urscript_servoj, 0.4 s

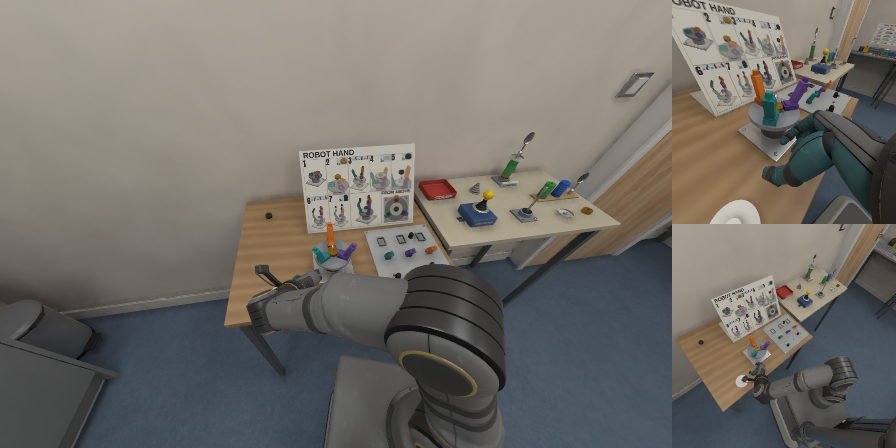R joints -54 15 18 121 115 -63 2, 331 310 84, 49 37 -79, 57 -82 -4, 23, tips 13 15 105, 13 64 105, 5 37 62. Torso joints 470. Base. Head 9 46. Camera 19 172 636, 69 11 -72, 15 -99 0
servoj([-0.9426, 0.2645, 0.3142, 2.1185, 2.0059, -1.0968, 0.0393])
rq_move(181)
set_thumb([0.013, 0.015, 0.105])
set_index([0.013, 0.064, 0.105])
set_middle([0.005, 0.037, 0.062])
set_torso([0.470])
set_base([0.000, 0.000, 0.0000])
set_head([0.1552, 0.7983])

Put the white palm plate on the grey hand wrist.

servoj([-0.9662, 0.3390, 0.3643, 2.0956, 1.8941, -0.9622, -0.1713])
set_index([0.013, 0.065, 0.105])
set_middle([0.005, 0.036, 0.063])
set_base([0.000, 0.000, 0.0001])
